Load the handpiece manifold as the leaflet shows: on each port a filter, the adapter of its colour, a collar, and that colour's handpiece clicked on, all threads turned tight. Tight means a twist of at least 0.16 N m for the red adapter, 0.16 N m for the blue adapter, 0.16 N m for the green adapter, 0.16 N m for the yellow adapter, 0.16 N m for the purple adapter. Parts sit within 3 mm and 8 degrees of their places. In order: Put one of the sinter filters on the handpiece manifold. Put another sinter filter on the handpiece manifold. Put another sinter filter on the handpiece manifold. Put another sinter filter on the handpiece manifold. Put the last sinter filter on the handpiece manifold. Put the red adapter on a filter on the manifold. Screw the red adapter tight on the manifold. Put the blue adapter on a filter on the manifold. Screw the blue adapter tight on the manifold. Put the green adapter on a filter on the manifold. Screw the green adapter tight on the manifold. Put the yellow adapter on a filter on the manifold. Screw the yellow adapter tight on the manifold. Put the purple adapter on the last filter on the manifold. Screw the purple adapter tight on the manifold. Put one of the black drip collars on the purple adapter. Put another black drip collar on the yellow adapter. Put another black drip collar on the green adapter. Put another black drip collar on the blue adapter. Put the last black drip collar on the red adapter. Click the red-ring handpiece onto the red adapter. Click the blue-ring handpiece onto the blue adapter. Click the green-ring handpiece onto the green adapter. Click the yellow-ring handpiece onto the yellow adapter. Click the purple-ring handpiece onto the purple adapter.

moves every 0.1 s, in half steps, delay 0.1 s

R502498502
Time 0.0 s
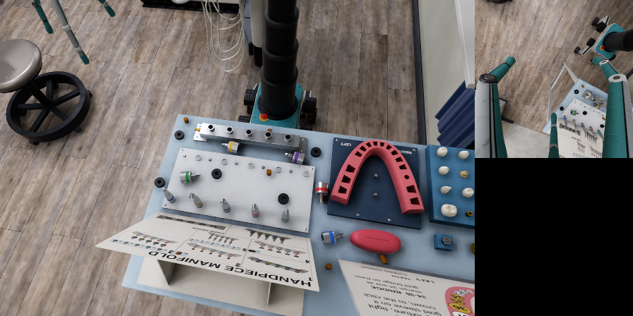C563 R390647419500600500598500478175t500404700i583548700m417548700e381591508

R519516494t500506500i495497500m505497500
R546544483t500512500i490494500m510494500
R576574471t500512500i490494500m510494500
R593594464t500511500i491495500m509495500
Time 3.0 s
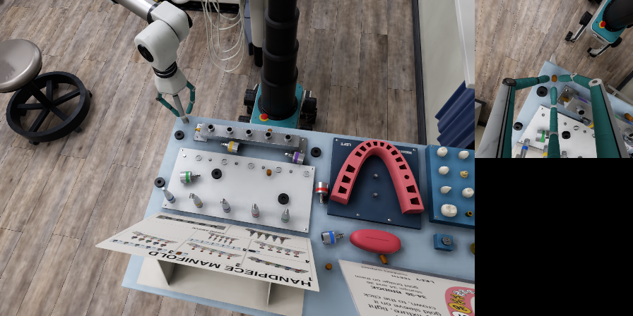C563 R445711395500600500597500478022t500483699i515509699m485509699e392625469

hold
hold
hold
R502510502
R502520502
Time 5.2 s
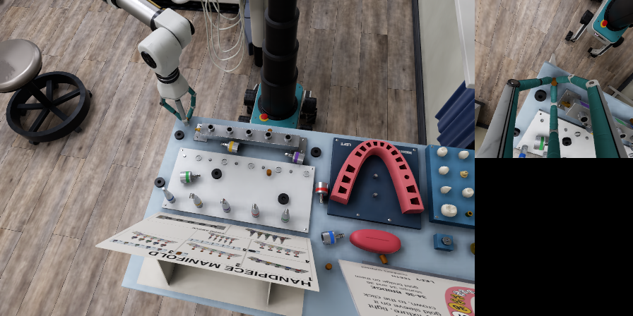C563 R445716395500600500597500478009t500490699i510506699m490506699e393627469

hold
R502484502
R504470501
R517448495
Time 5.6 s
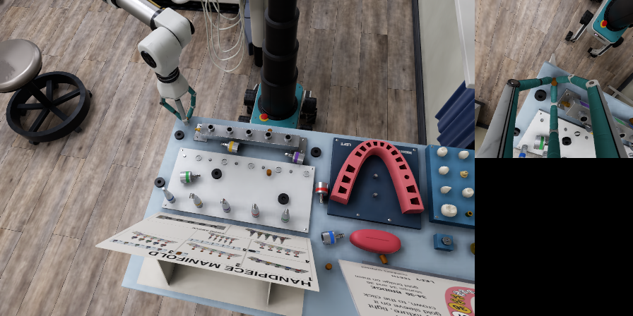C563 R445715395500600500598500478009t500490699i510506699m490506699e393627469

R540434486
R579434466
R618442448
R643454438e571520384
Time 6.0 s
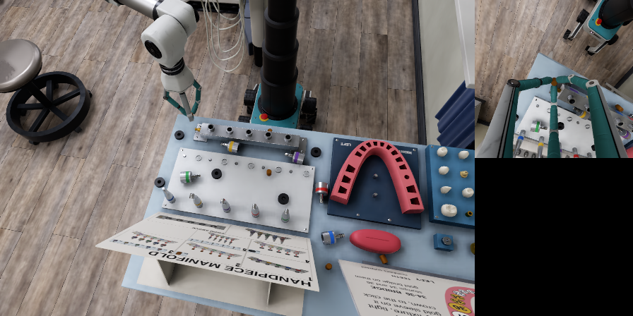C563 R453704392500600500598500478009t500490699i510506699m490506699e394626464

R647464437e581518384
R622488448
R587512465
R548518483
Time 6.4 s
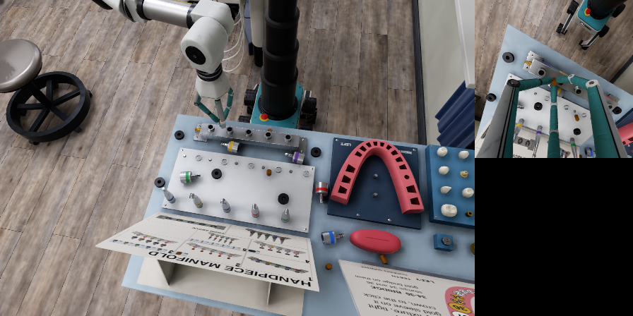C563 R477700381500600500597500478009t500490699i510506699m490506699e408630444

hold
hold
hold
hold
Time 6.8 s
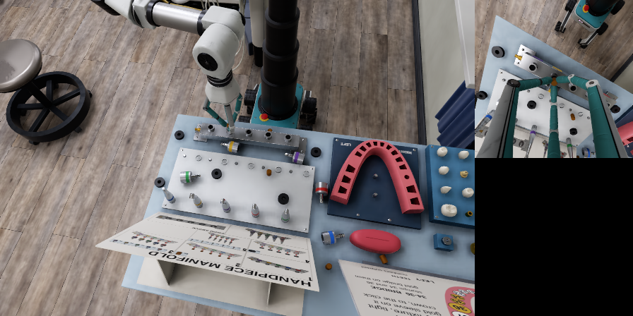C563 R481702379500600500597500478009t500490699i510506699m490506699e412632440

hold
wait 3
R502500502
R502504502
R502510502
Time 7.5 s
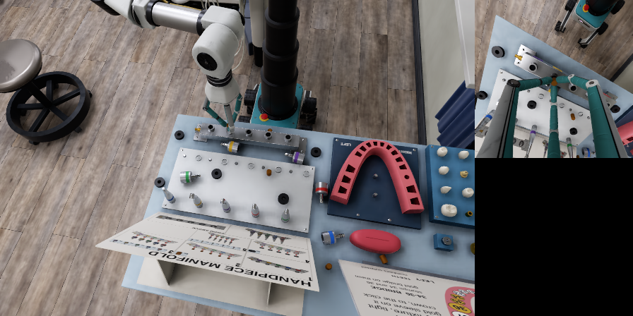C563 R480702379500600500598500478009t500490699i510506699m490506699e412632440

R502512500
R502514500
R502512502
R502510502m507496498
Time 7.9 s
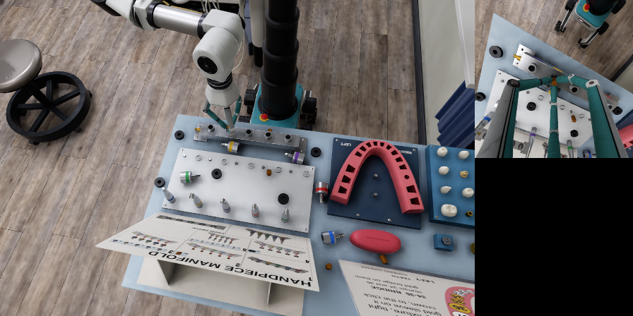C563 R480704379500600500597500478009t500490699i510506699m491506699e413633441

R502504502
hold
hold
hold
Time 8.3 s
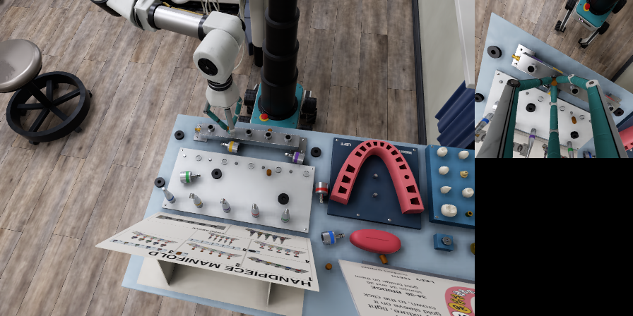C563 R480706379500600500598500478009t500490699i510506699m490506699e413634441

Rt500503499i496498499m504498499
R502498502500498500500t500499500i500499500m501500500
Ri501500500m499500500
R502496502t500498500i501501500m499501500
R502484502t500498500i502501500m498501500
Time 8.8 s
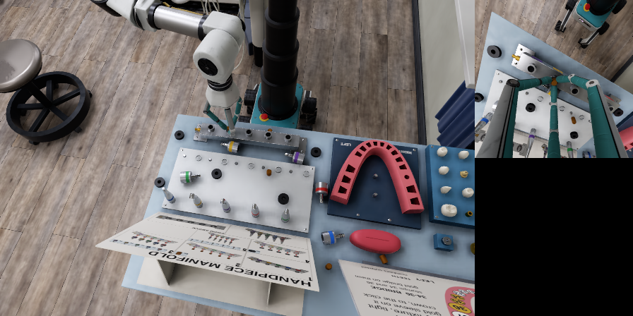C563 R480706379500600500598500479012t500488700i511506700m489506700e413634441

R507472503498500500500t500501500i499500500m500500499
R524460508494490501500t500496500i503502500m497502500
R549454513490476502500
R585460520481454506500m497501500
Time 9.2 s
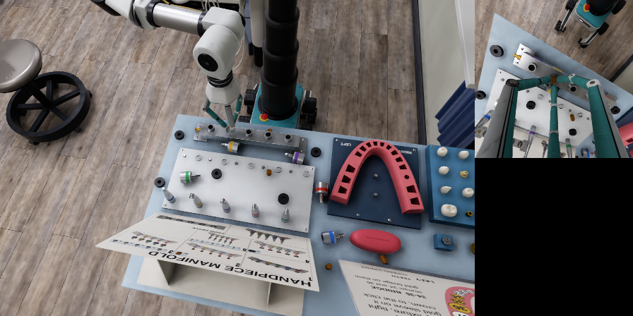C563 R481703379500600500598500479013t500488699i512507700m488507699e413632440

R615476526475436509500
R628514532472428512500
R622548529474432511500
R589570519480450510500
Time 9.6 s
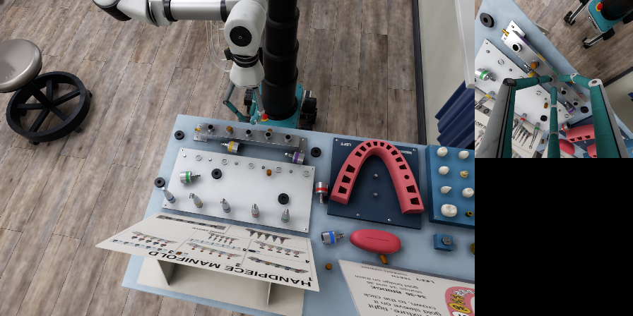C563 R498698382498599485599504513021t500483699i515509700m485508699e419633435

R554570506487470507500
R524548499
hold
hold
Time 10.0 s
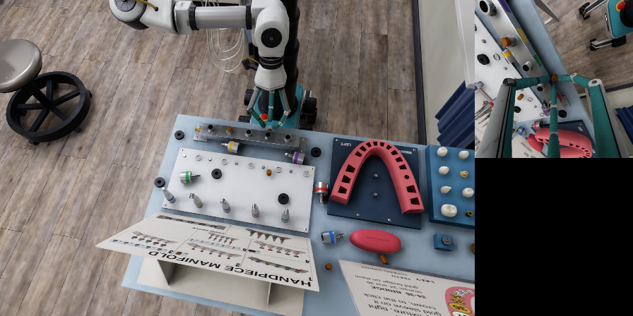C563 R510709384498597476593511535021t500483699i515509700m485508699e427640433

hold
hold
hold
hold
R502510500497498507500i499499500m501500500
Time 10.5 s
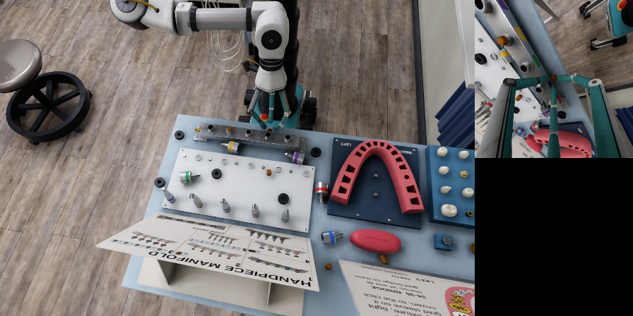C563 R511710384498597475593511535021t500483699i515509700m485508699e427640433

R504522497496498511500
R505530495496498511500
R503526495
R499516496
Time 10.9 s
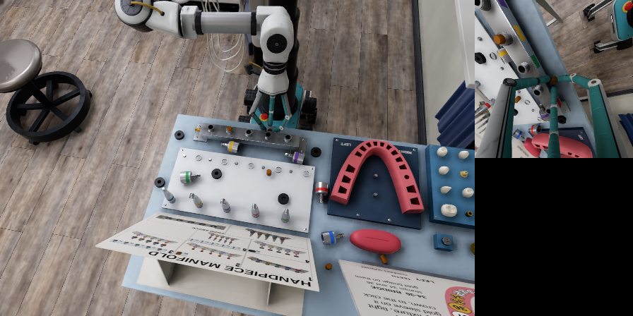C563 R511714383494596474592516536019t500484699i514508700m486508699e429641432

R500508498
hold
Rt500497501
hold
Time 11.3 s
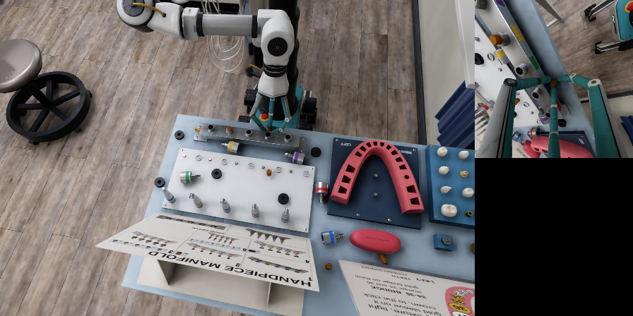C563 R510716383493596473592517536018t500486699i514508700m486508699e430642432

Rt500503501i495497500m504498500
hold
Rt500504500i495497499m504498500
Rt500501500i499500500m500499500
Rt500504499i494497498m505496498
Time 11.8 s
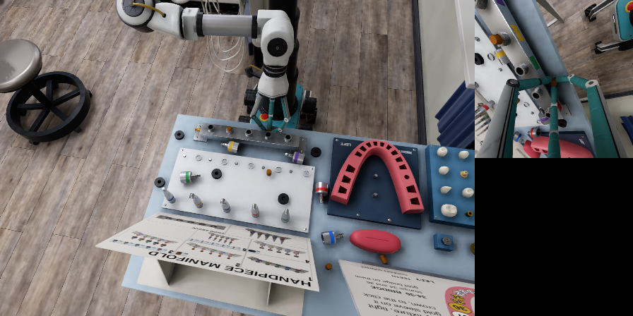C563 R510716382493596473592517536012t500488700i510506700m489507700e430642432

Rt500507497i490494496m509494496
Rt500506498i492495497m508495497
Rt500504499i494496498m506496498
Rt500504499
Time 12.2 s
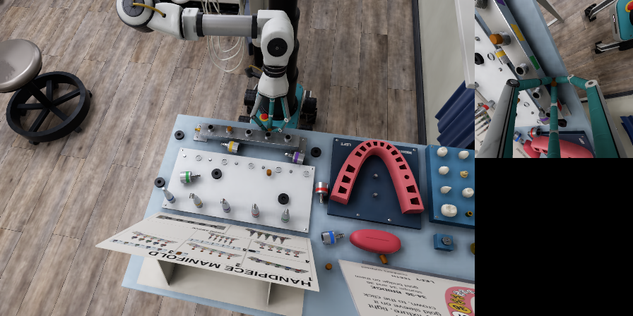C563 R510716382493596473592517536010t500489699i509505700m489507699e430642432

hold
hold
R503486504e495488495
R503470507
R505448507
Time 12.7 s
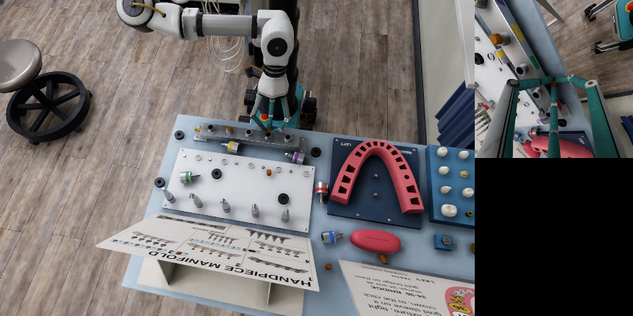C563 R510716382493596473592517536010t500489699i509505700m489507699e430642432

R503432504
R499418482
R494418460
R493456453
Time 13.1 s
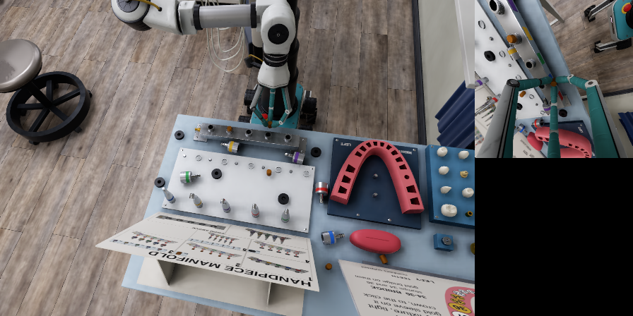C563 R510705382493596473592517536010t500489699i509505700m489507699e429637430

R494502458
R497522476
hold
R502502498
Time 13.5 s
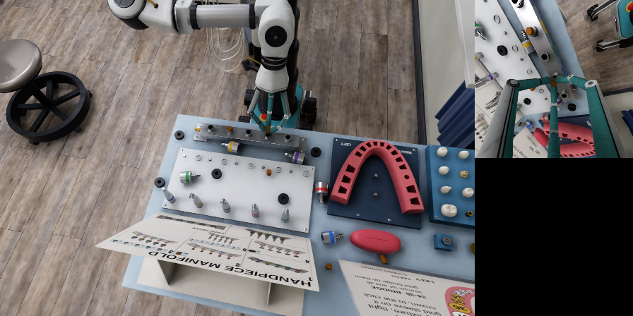C563 R509701375493596474592517536010t500489699i509505700m489507699e429634427

hold
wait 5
R505502503
R505504503
R505504503
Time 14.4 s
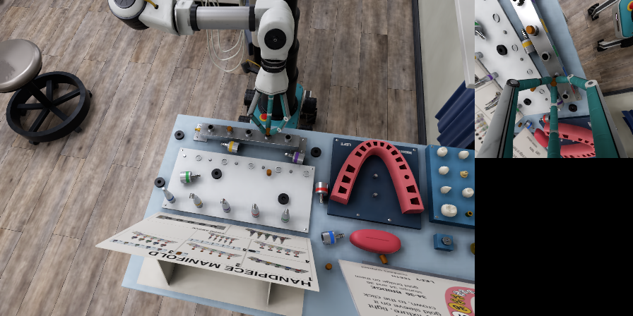C563 R509702374493596473592517536010t500489699i509505700m489507699e429634427

R502502502
R502508502
R502514502
R502512502
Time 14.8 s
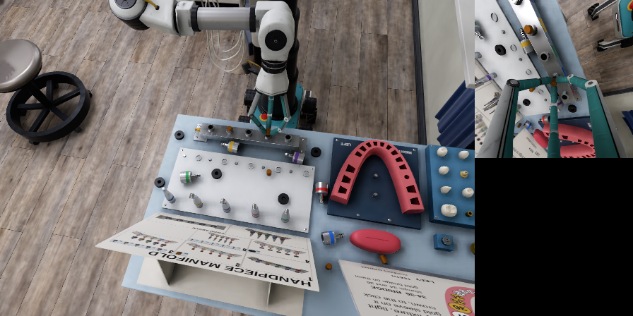C563 R509704374493596473592517536010t500489699i509505700m489507699e429635427

hold
hold
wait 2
R502498502500498500500t500502499i497498499m503498499
Rt500499500i500500501m500500501
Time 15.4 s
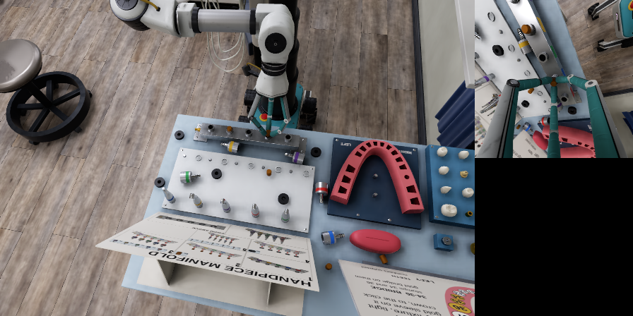C563 R509705374493596473592517536010t500489699i509505700m489507699e430636428

Ri501501500m499501500
R503496504t500499500i502501500m499501500
R503488506t500498500m498501499
R503474504500502500500t500497500i503501500m497501500
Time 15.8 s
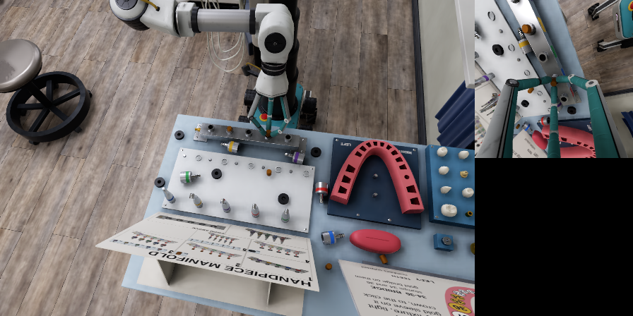C563 R509705375493596473591516537013t500487699i511506700m488508700e429636428

R504464487504502499500t500496500i505503500m497501500
R503462461512504498500t500497500i504502500
R499468421521506494500t500498500
R497478389527508493500
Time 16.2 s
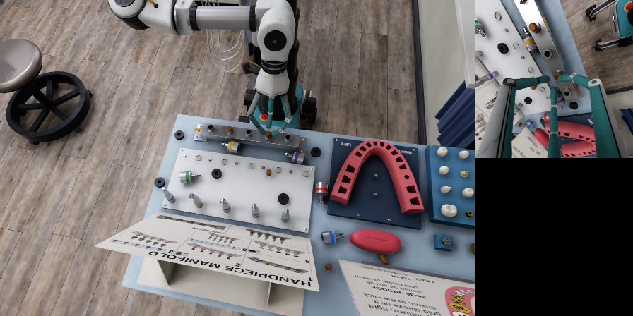C563 R509700371494597477592514536022t500483699i516508700m485509700e430633426

R496504374531508490500
R497528378531508490500
R499548411521506492500
R499554445511504496500
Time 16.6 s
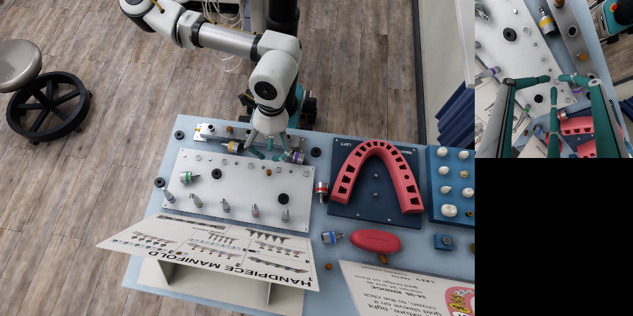C563 R508701353498600494594504534022t500483699i516508700m485509700e441628417

R500540478504502499500
hold
hold
hold
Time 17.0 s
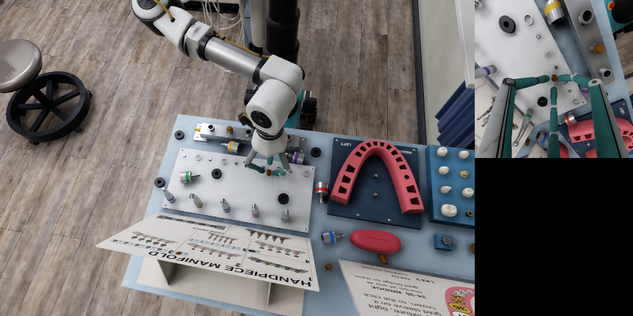C563 R508708346500600501595500532022t500483699i516508700m485509700e448629415

hold
hold
hold
R500510502
R501522504
